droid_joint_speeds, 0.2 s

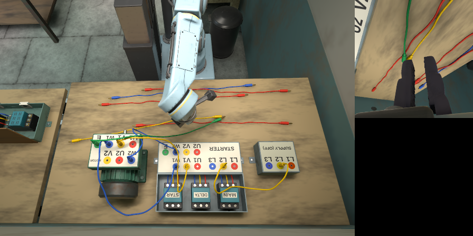R joints 96 21 -1 82 -25 105 5, 29 -475 125, 16 15 -98, -68 73 0, 12. Torso joints 292. Base. Camera 13 -753 779, -3 40 -92, 100 -1 -4

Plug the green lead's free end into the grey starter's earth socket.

[-0.06, 0.16, -0.03, 0.21, 0.50, -0.06, 0.46, 0.83, 0.000, 0.000, 0.000, 0.00]
